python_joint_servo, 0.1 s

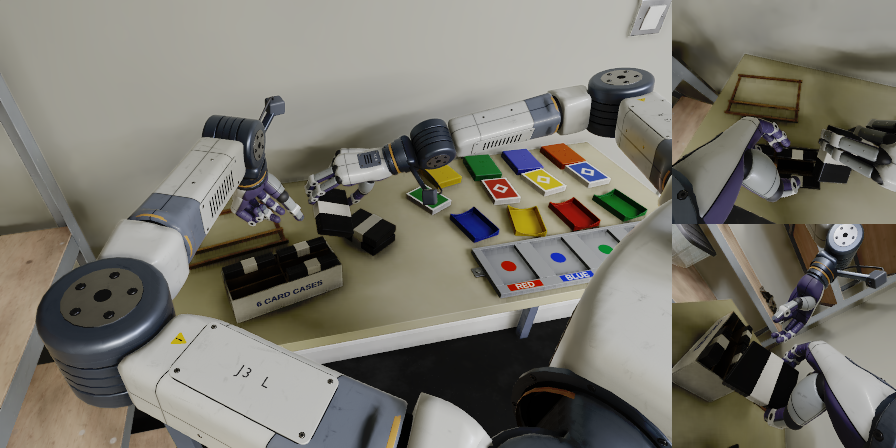R joints 90 47 -102 102 59 -12 6, 635 -72 150, 54 24 -81, 29 85 45, 68, tips 15 5 124, 24 89 125, 7 89 125, -10 43 56, -22 42 51. L joints 97 29 -94 81 93 -65 75, 627 40 175, -30 -48 -82, -90 -14 41, 46, tips 15 -16 124, 24 -77 125, 6 -77 125, -10 -40 66, -21 -39 59. Torso joints 682. Base. Camera 69 378 671, 60 -49 -63, -65 -76 -3
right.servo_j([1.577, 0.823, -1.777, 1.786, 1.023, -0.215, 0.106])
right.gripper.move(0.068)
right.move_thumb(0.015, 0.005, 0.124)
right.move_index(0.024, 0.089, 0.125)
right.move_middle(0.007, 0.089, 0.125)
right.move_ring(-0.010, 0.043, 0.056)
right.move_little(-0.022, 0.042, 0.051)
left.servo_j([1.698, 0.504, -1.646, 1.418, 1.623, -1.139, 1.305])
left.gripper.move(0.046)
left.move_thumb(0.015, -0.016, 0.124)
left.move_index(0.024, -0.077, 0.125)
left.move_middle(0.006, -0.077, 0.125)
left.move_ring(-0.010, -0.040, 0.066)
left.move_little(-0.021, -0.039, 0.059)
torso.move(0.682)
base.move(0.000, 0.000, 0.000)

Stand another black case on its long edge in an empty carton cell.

right.servo_j([1.311, 0.830, -1.475, 1.839, 0.666, -0.327, 0.303])
right.gripper.move(0.053)
right.move_thumb(0.016, 0.021, 0.123)
right.move_index(0.024, 0.080, 0.125)
right.move_middle(0.006, 0.081, 0.125)
right.move_little(-0.021, 0.042, 0.051)
left.servo_j([1.699, 0.499, -1.638, 1.373, 1.685, -1.155, 1.339])
